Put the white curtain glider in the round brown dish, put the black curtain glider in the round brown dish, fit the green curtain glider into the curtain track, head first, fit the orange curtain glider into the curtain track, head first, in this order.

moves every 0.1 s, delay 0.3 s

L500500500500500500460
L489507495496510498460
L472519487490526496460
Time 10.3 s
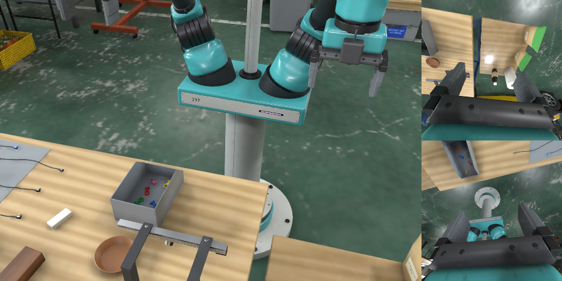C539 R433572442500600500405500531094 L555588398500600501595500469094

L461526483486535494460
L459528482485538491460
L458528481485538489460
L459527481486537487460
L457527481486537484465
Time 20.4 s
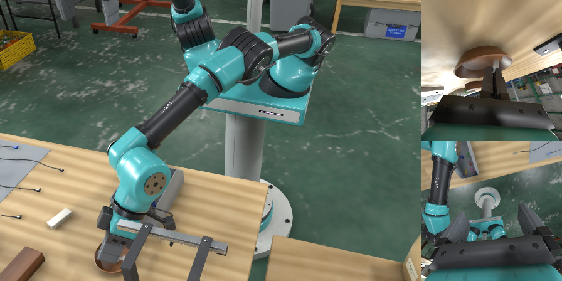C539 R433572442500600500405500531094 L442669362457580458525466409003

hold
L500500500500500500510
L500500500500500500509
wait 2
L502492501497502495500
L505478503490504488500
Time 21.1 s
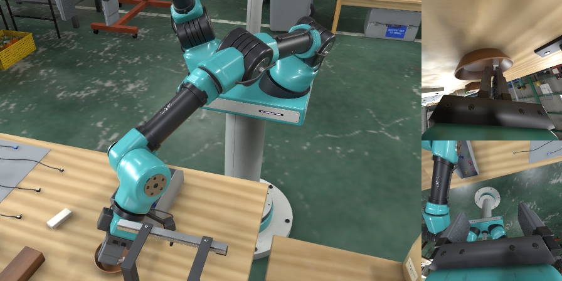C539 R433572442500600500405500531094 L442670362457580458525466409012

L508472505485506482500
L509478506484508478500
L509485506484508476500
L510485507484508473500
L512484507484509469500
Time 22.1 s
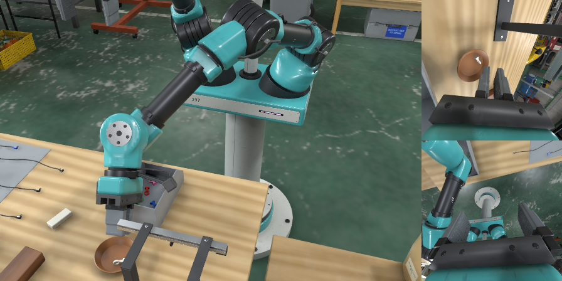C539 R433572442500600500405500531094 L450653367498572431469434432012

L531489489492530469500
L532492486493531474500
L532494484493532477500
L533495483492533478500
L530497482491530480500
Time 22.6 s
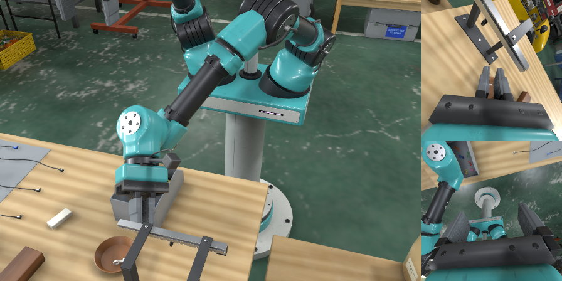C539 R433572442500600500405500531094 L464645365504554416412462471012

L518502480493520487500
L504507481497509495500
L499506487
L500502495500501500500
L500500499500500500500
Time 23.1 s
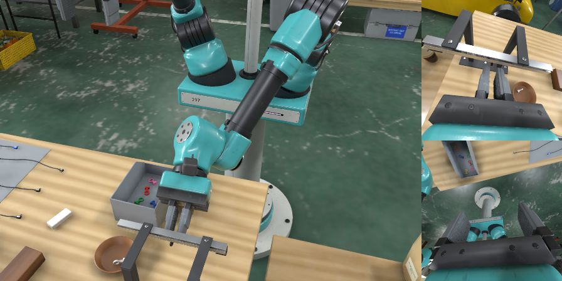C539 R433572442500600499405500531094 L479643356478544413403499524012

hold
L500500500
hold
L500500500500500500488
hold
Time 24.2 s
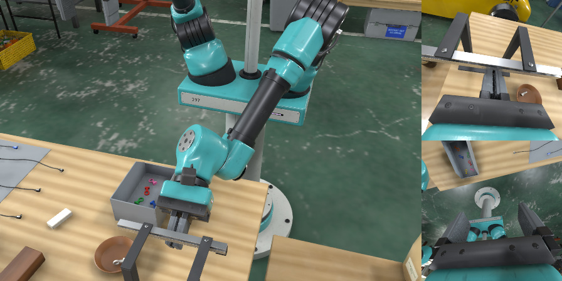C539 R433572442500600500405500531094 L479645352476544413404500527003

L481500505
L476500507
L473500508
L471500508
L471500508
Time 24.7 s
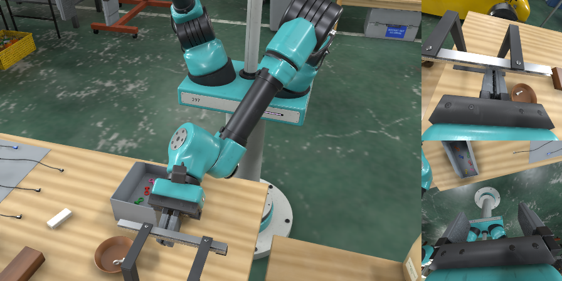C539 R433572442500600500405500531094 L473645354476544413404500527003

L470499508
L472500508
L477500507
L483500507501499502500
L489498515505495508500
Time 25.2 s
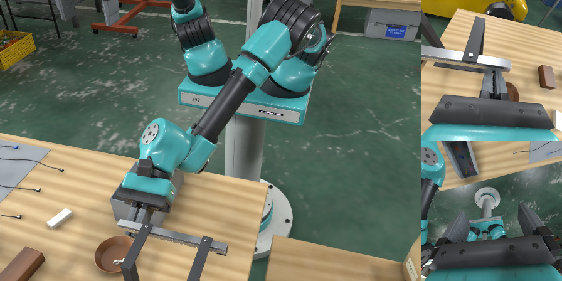C539 R433571442500600500405500531094 L458645358476544413404500526003

L492498521511491515500
L489504517517486521500
L486513508521482525500
L484517505522479527500
L486515504522478526500
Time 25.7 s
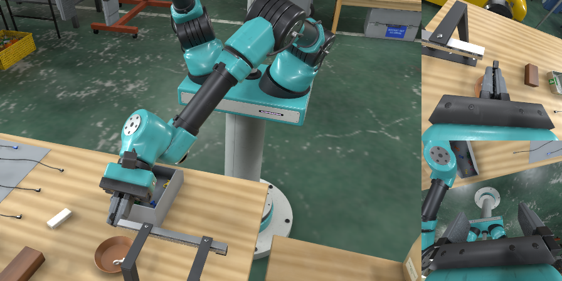C539 R433571442500600500405500531094 L449644365477548416403486519003

L487515504523478526500
L490514503523479525500
L494514502522482523500
L496512502522483523500
L499512501521485520500
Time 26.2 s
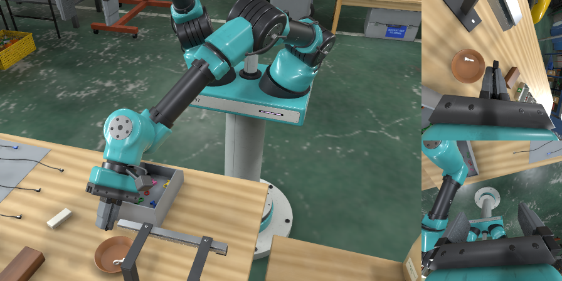C539 R433572442500600500405500531094 L442652368477569431423444469003

L500510501521487518500
L502511500522487518500
L502511501524486518500
L502511501526486517500
L501510502528487515500
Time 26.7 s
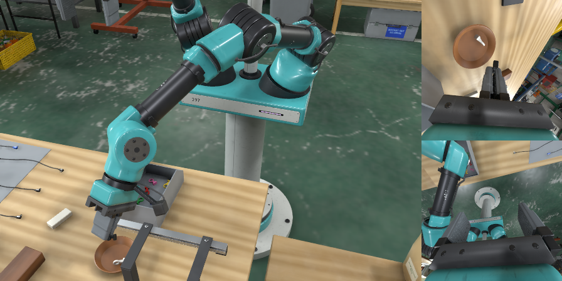C539 R433572442500600500405500531094 L440658369464581453464442427003

L502509501526488513500
L501505501515493508500
L501502500506497503500
hold
hold
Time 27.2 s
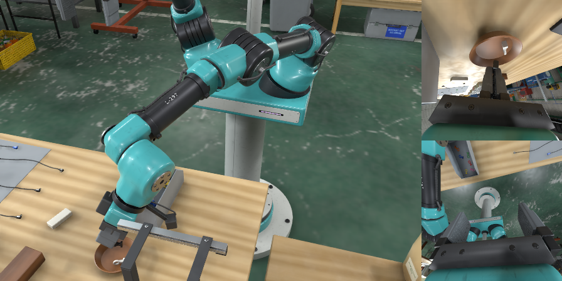C539 R433572442500600499405500531094 L440664369448583481499477403003

hold
L500505500
L500511500
L500514500
L499512500
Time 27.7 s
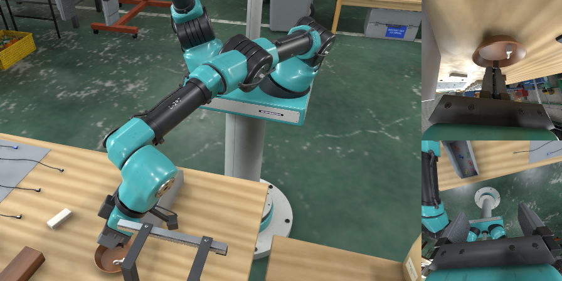C539 R433572442500600500405500531094 L440664369446583484502482402003

L499507500
hold
hold
L500501500
hold
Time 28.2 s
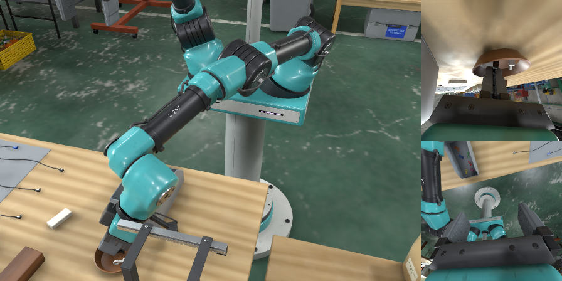C539 R433572442500600500405500531094 L440670369446583484502482402003

hold
R500500500500500500460 L500500500499500500510
R500500500500500500460 L500500500499500500509
R500500500500500500460
R500500500500500500460
R500500500500500500460
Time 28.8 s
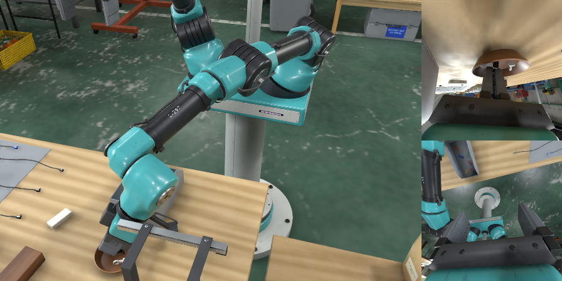C539 R433572442500600500405500531094 L440670369446583484502482402006

R500500500500500500460
R500500500500500500460
hold
hold
hold
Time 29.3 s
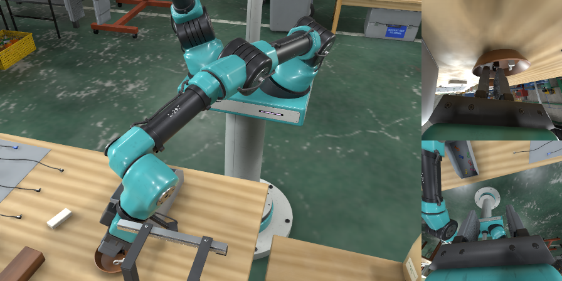C539 R433572442500600500405500531049 L440670369446583483502481402012

hold
hold
L501490503496502498500
L503474508488507494500
L504465513481510490500
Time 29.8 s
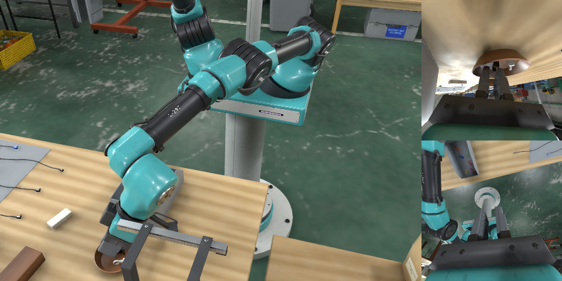C539 R433572442500600500405500531018 L440670369446583483502481402012

L505471515479511487500
L504477516479511486500
L504482514480510487500
L503482515482510486500
L504483514484510486500
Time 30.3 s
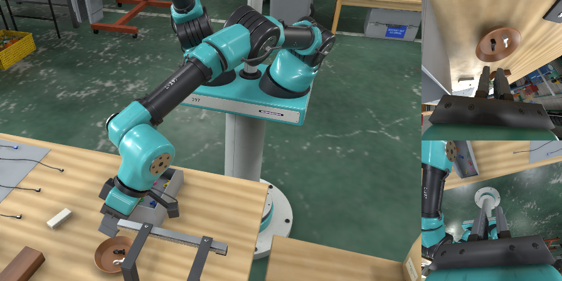C539 R433571442500600500405500531018 L442658374454584470485459410012

L504481515483510485500
L506481515482511482500
L506480517481512479500
L509480519480513475500
L511481522479514471500
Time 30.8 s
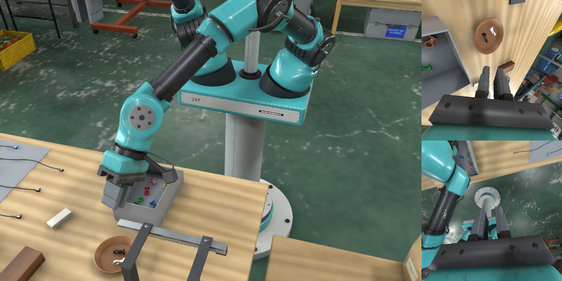C539 R433572442500600500405500531018 L444648382469580449456440433012

R509505488500501500500 L515484524480515468500
R521513471499503499500 L517489525481515466500
R528519460499504499500 L520493525482515465500
R527520461498504499500 L522498525484515464500
R526527463499504500500 L526503525485515462500
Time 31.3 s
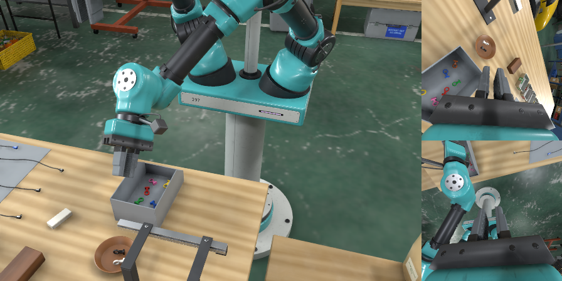C539 R434572440500600499405500531018 L450638394490567427416454470012

R521534468499504502500 L527508526486514462500
R518541472499503503500 L530513526487513460500
R513543478500503503500 L531517526488511460500
R510547481500503504500 L533520526489509459500
R508550483500503505500 L535521527489507457500
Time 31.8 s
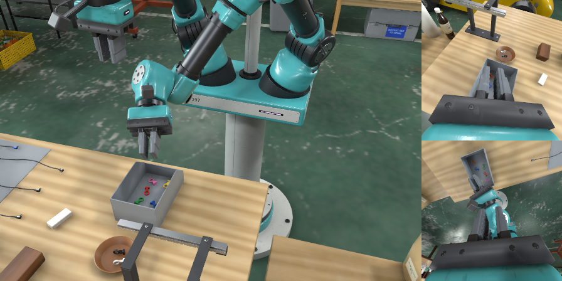C539 R448586420500600498408501538018 L463638408504543410401517503012

R506549486500503505500 L534521526490504458500
R505549488501503505500 L533521526491502459500
R504551489501503505500 L525516519494501469500
R504551489500502505500 L512508508497500485500
R503551490500502505500
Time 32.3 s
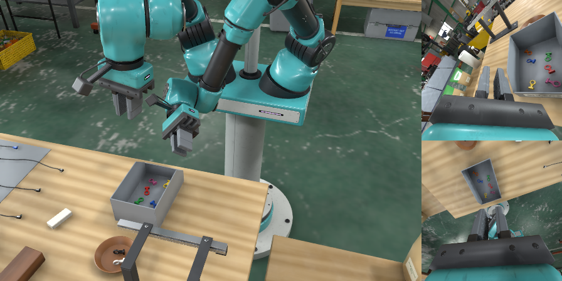C539 R454611409492600499410493544018 L480647423511517402443581507012

R503551489501503505500 L501501499
R503549489500503505500
R504548490500502505500
R503535493500501504500
R502517497
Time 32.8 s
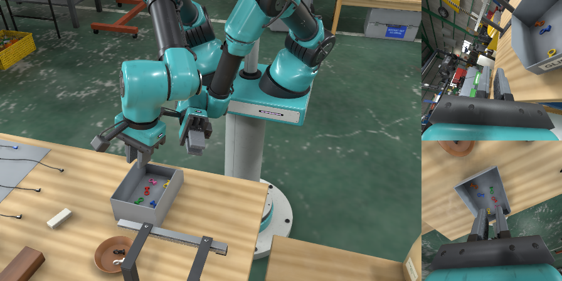C539 R456639403483598501414484548018 L487651428513507401468595503012

hold
hold
hold
hold
R492514499500501500500
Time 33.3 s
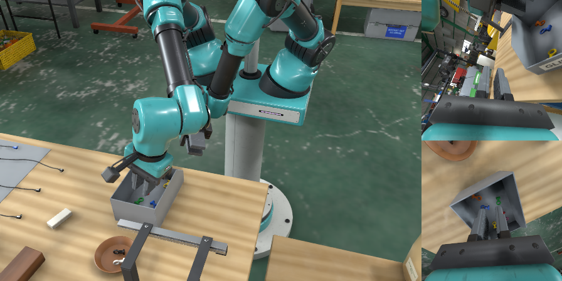C539 R457654400477597502416479550018 L487651428514508401468595503012

R484528499
R482534500
R484532502
R488524502
R493514501
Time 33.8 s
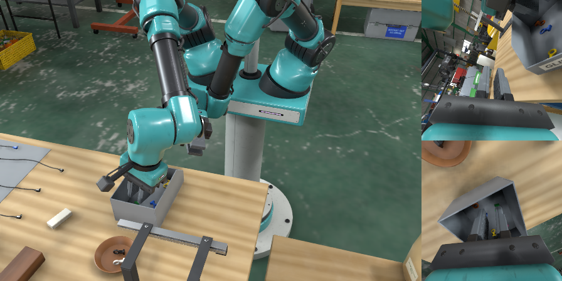C539 R453661400477597502416479551018 L487651428514508401468595503012

R496507501
hold
hold
hold
R500500500500500500483
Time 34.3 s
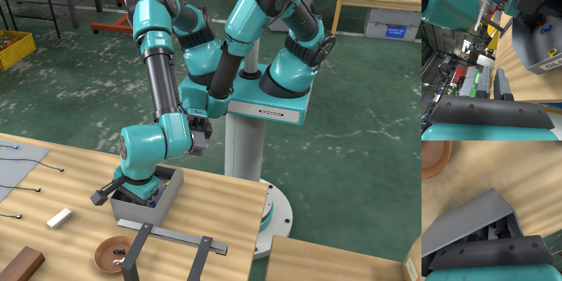C539 R448671400477597502416480551018 L487651428514508401468595503012

hold
hold
hold
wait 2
R506489499
R512476498
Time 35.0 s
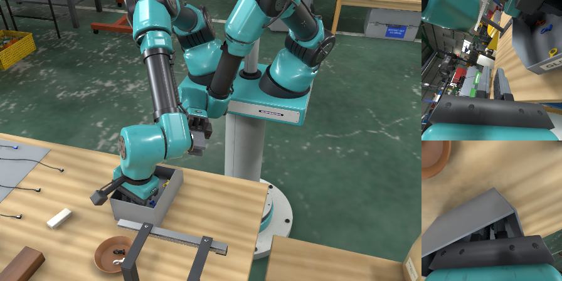C539 R448671400477597502416480551011 L487651428514508401468595503012

R518463497
R519459496500503501500 L501499497500499500500
R514460495497517502500 L508492483502493499500
R506467495493531503500 L512485468503489499500
R500474495490538505500 L493484465503493500500
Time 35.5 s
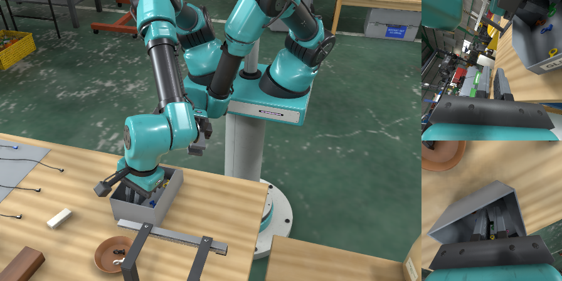C539 R453661400477597501416480551011 L487651428514508401468595503012

R497479495489542506500 L470485467502500500500
R494481495489543505500 L454486471502504500500
R495481495488542505500 L454488474502506501500
R495481495487542506500 L458491470501506501500
R496482495488538506500 L467493467500505500500
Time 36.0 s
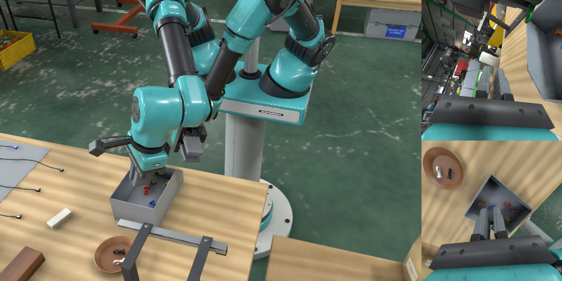C539 R456644397472596503458485590011 L483645413524511403468595503012

R497489497492524503500 L481497478500503500500
R499496499497509501500 L493498493
L498500499
hold
hold
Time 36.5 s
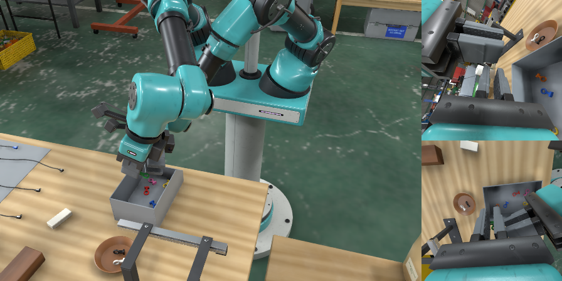C539 R454635395466594504524504597011 L465640398517513402468594507012

L501500493499501499500
L503500486499501497500
L503501486499501498500
L501501491
L500500495
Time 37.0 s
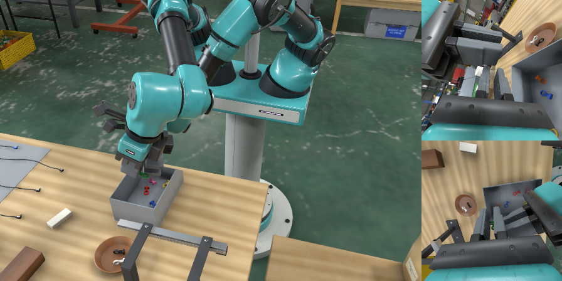C539 R453635395466594504526505596011 L465640397515513402468595507012

hold
hold
hold
L500500500500500500488
hold
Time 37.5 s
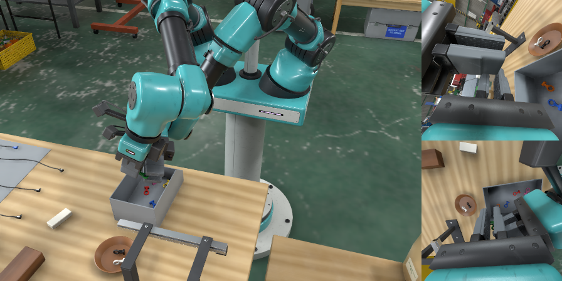C539 R453635395466594504526505596011 L465640392515511402470595507012

hold
hold
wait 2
R500500500500500500510
R500500500500500500505
hold
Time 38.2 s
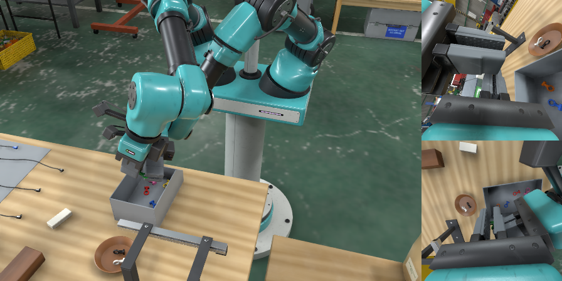C539 R453635395466594504526505596011 L465640392515511402470595507003

hold
R498493501
R493480503
R486469505
R479465507
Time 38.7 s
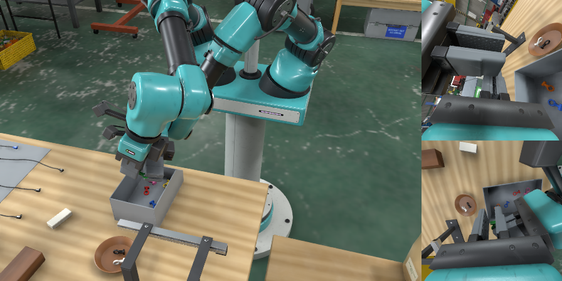C539 R453635395466594504526505597016 L465640392515511402470595507003

R474465509
R472464510
R472464509
R474465509
R480473507
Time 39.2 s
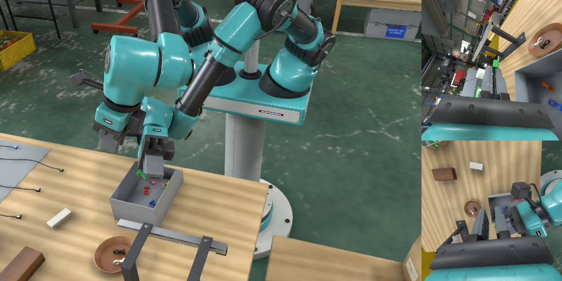C539 R443618398466594504526505597016 L465640392515511402470595507003

R489486503
L501502494500494506500
R500500500 L502505485500485518500
L502507477499479527500
L500507474498478532500
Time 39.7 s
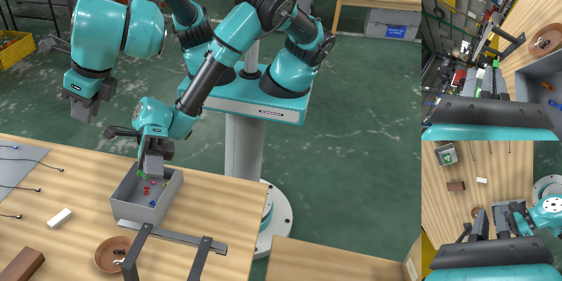C539 R433604402466594504526505597016 L466640392516512402469595506003

R500500500 L494507471499485534500
L486506469500497535500
L482504468501507535500
L480502473503514530500
L480501475505517527500
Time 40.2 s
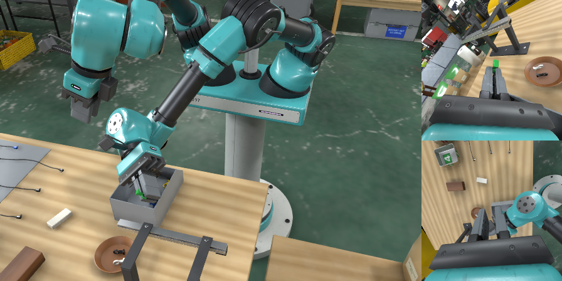C539 R433604402466594504526505596016 L464644378535526410425565489003

L479500477507518526500
L484500479507517524500
L492500482507514520500
L498500487505510513500
L500499493503505506500
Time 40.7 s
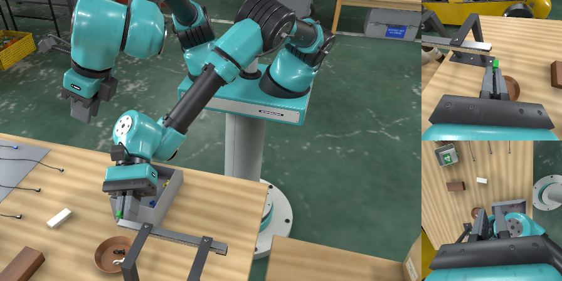C539 R433604402466594504526505596016 L454645364494542409403517514003

L500500498501502502500
hold
hold
hold
L502500500
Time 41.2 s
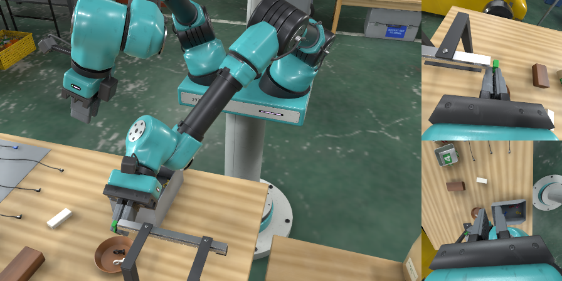C539 R433604402466594504526505596016 L452645360477545414404500526003

L503500500
L503500500
L503500500
L503500499
L503500499
hold
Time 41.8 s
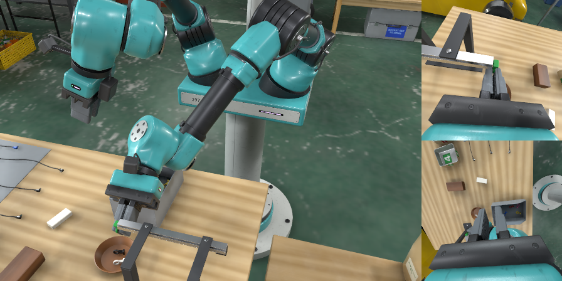C539 R433604402466594504526505596016 L453645360477545414404500526003

L501500500
hold
hold
L504500499
L509500497
L516500495
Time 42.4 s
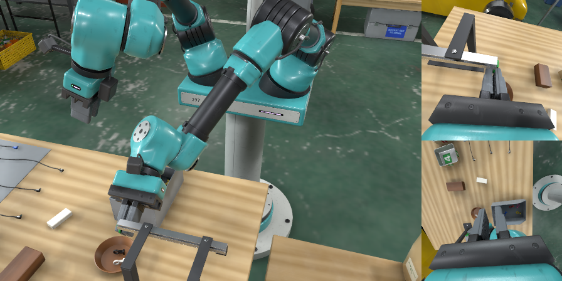C539 R433604402466594504526505596016 L455645359477545414404500526003

L521500494
L524500494
L522500494
L513501496
L505501499
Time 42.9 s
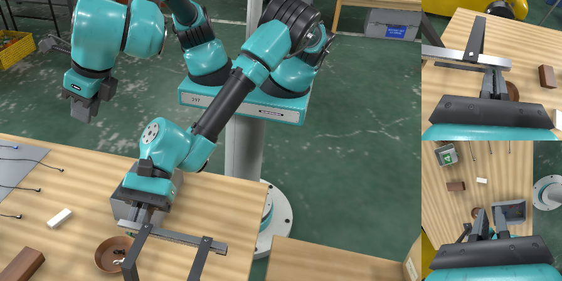C539 R433604402466594504526505597016 L461645358477545414404500526003

hold
hold
hold
R500500500500500500540 L500501500500500500510
R500500500500500500540 L500501500500500500509
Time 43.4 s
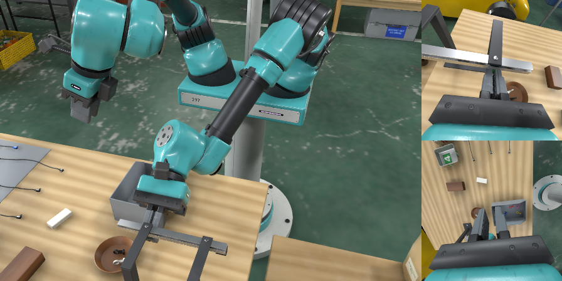C539 R433604402466594504526505596016 L467645356476545414404500526003

R500500500500500500540
R500500500500500500536
hold
hold
hold
hold
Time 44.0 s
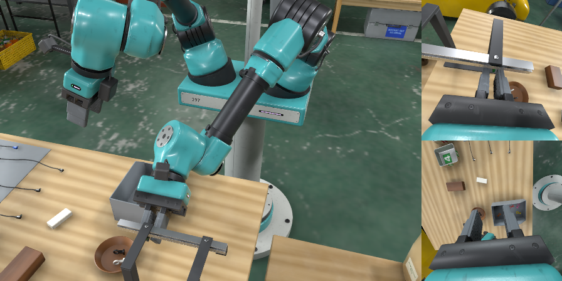C539 R433604402466594504526505596047 L467645356476545414404500526012

L502497507500499499500
L506491521499497498500
L508488536497493493500
L510490546495486487500
R499500500 L512493552494481483500
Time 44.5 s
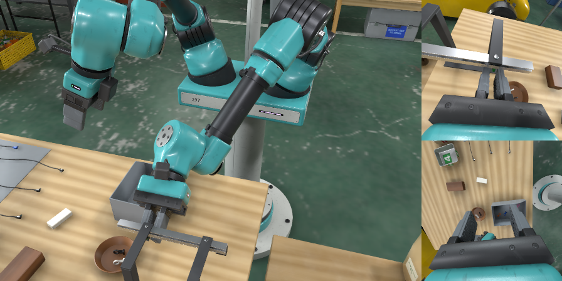C539 R433604402466594504526505597065 L467645357477545414403501526012

L513493556494480481500
R496504501501491497500 L513496556495483482500
R491512504503475491500 L511499556497488484500
R488519506503464487500 L510504556498494487500
R490522505502461487500 L508509555499501490500
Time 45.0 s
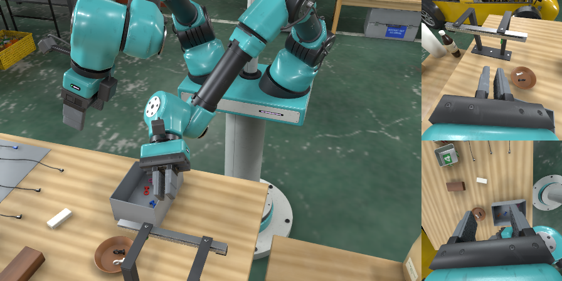C539 R433604402466594504526505596065 L473640381509539408403525501012

R498527501501460490500 L507513552500508493500
R509536498501458493500 L505516553500513495500
R520541494500461496500 L505519551500516496500
R526544491500465498500 L504519551500517497500
R530543489500469500500 L504515540501514498500
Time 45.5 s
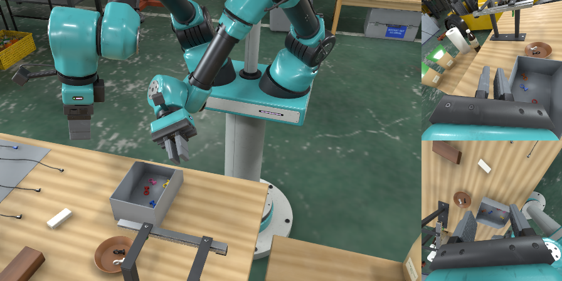C539 R429615404486599494465501594065 L478642411520531407411545496012

R532543488500472501500 L502508521501508499500
R531540489499474502500 L500503505
R531540489499475502500
R525532492499480501500
R513517496500490500500
